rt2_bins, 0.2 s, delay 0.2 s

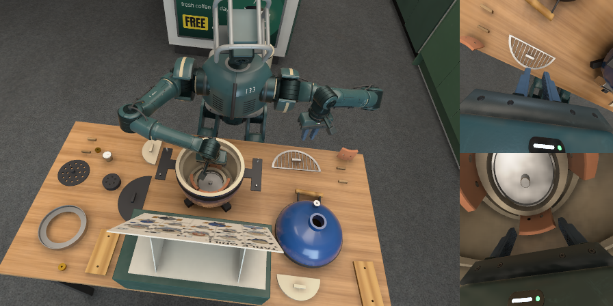R 346 -57 879, -35 1 -94, -2 -100 0, 85. L 256 302 1001, 2 0 -100, 25 -97 0, 24. Base. Camera 963 19 1879, -56 -1 -83, -10 99 5

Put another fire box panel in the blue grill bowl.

0 128 127 156 128 128 128 57 128 128 128 128 128 128 198 128 128 128
